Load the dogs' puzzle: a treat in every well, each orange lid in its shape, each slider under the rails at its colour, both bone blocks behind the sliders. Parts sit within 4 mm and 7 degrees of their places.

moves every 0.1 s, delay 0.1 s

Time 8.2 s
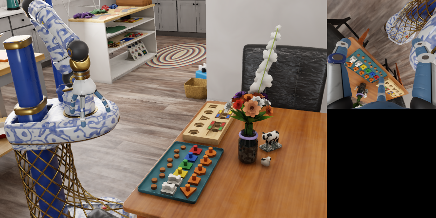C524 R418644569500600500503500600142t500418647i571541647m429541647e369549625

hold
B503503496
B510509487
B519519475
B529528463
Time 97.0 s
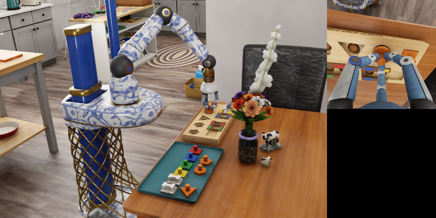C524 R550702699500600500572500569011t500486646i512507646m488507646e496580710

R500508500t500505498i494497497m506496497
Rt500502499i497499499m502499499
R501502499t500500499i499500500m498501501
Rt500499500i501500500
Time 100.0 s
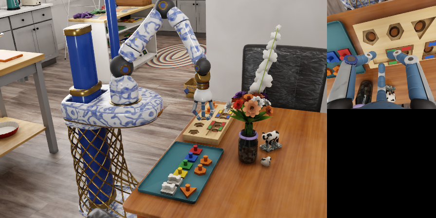C524 R536690643500600501592499540029t500477647i520511646m481511647e499567683

R483500435500512501500e513509466
R483500435499512500500e512510464
R482500435499511500500e510511462
R482499434499511500500e509513460
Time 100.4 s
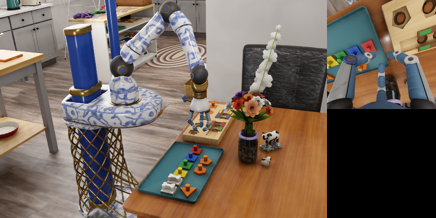C524 R529691613500600500597500522029t500477647i520511646m481511647e505571663

R482500434500511500500e508516459
R482500434500511500500e506518458
R482500434499511500500e503520457
R483500435499510500500e501521457
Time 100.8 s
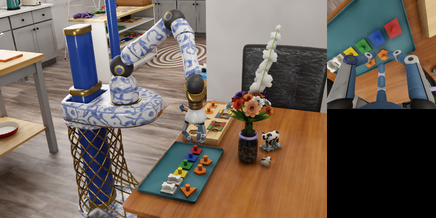C524 R521690585500600501600500507029t500477647i520511646m481511647e508579645

R483500435499510499500e498523456
R482500434499510499500e494525454
R482500434499509500500e490528453
R483506438499508500500e488532454
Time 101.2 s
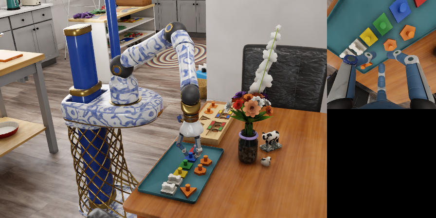C524 R514691558500600501600500492029t500477647i520511646m481511647e507590626

R484516442499508499500e486538454
R488523456499507499500
R494526475499505499500
R499520491499503499500
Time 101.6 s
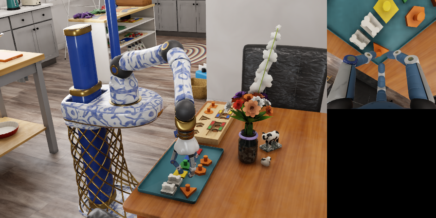C524 R509696538499600501598501483029t500477647i520511646m481511647e503601612

R501510498
hold
hold
hold
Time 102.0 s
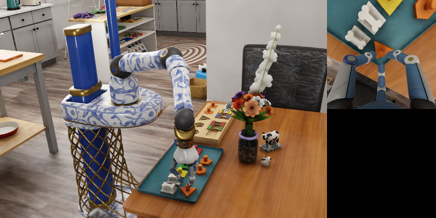C524 R509701535500600500598500480029t500477647i520511646m481511647e502606610

hold
R500510500
R500520500t500503500i499499500m502499500
R500522500t500505500i497498500m504497500
R500516500
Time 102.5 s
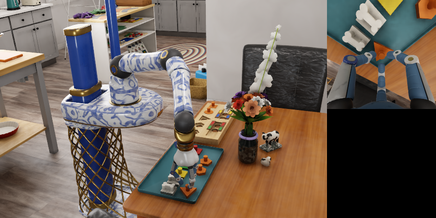C524 R509707535500600500598500480028t500479647i519511646m481511647e502609608

R500508500t500505500i497498500m504497500
R500503500t500504500i496498500m505498500
Rm504498500
Rt500502500i496498500
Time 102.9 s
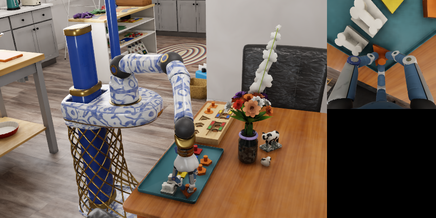C524 R509710535500600500598500480018t500484647i516509646m485508647e502610608

Rt500502499i498499499m503498498
Rt500505497i494497497m507496496
R500492500500499500500t500508496i492495495m510495494
R500481501500498500500i491495495m509495495
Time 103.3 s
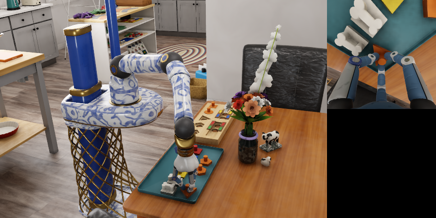C524 R509710535500600500598500480012t500486646i513508646m488507646e502610608

R503474512500495500500t500508497i490494495m510494495
R507472526500491500500t500509496i489494494m511493494e511470525
R511479543500488501500e516466536
R514488556500487501500t500508496m511494494e516465542
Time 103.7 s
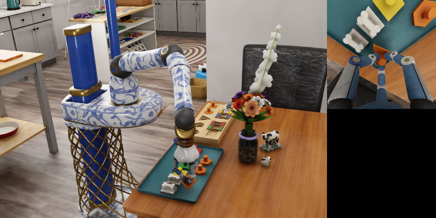C524 R511700542501600500599499490011t500487646i513508645m489506646e505598617

R516495563500486500500t500507497i491494495m510495495e513466545
R516498566501485500500e510470544
R515500566501484501500i491495495m509495495
R515500565501483501500t500506497i492496496m508495496
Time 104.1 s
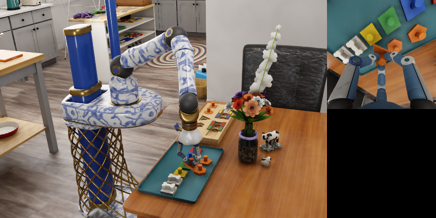C524 R517698568501600500599499510011t500487646i513507645m489507646e509584636

R516500565500482501500
R516499565500482501500e499480541
R516500565501482501500i493496496m508496496e498483540
R516500565501482500500e496484538
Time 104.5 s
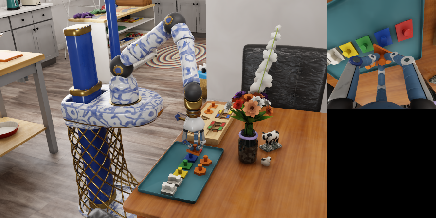C524 R523698595500600499594500535011t500487646i513508645m489506646e508575652

R515500565501482500500i493496497e493485537
R515499564501482500500e492488536
R516500564501483501500
R516500564500483501500
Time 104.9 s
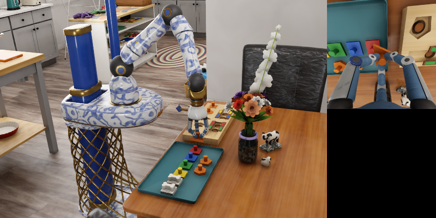C524 R528698619500600500583500555011t500487646i513508646m489507646e505571664

R515500565500483500500
R515499564501484500500e491496535
R515500563501485500500e492499536
R516501563501486500500t500505498m507496496e493502535
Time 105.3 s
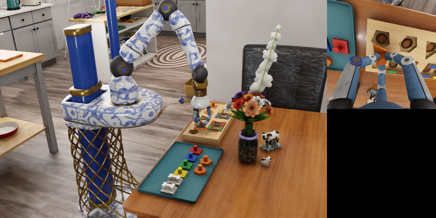C524 R535698649500600500566500575011t500487646i513508646m489507646e500568683

R515502563501486500500e493504534
R514503560501488500500
R511506549500490500500
R508507532500493500500t500505498i493496497m506496497
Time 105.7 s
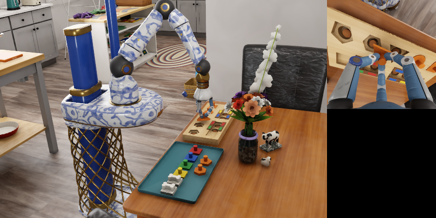C524 R540699675500600500550500586011t500487646i513508646m489507646e497571697

R505505516
R502502506501499499500i494496497m506497497
Rt500504498i495497497
Rm505497497
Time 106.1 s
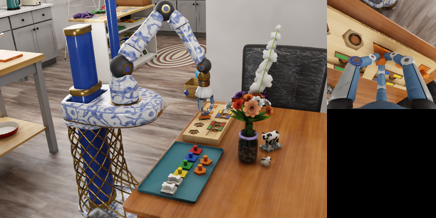C524 R542701681500600500546500589012t500487646i513508646m489507646e497572698

hold
R499501499
R499503499500499500500t500505498i494496497m506497497
R500506499i493496497m507496497
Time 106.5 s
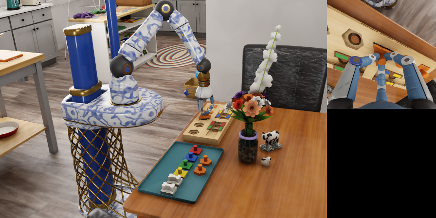C524 R542701681500600500546500589012t500487646i513508646m489507646e497572698

R500507499t500505497
R500508499
R500508500t500504498i494497497m506497497
Rt500502500i497499499m502499499
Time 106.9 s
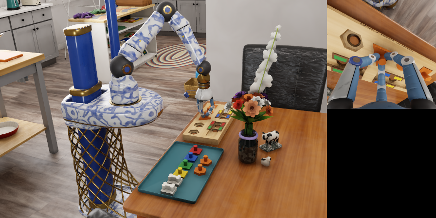C524 R542704681500600500546500589012t500487646i513508646m489507646e500574697

R500501500t500500501i501500500m499500500
Rt500499500i501501500m499501500
Rt500498500i502501500m499501500
Rt500497500i502501500m498501500
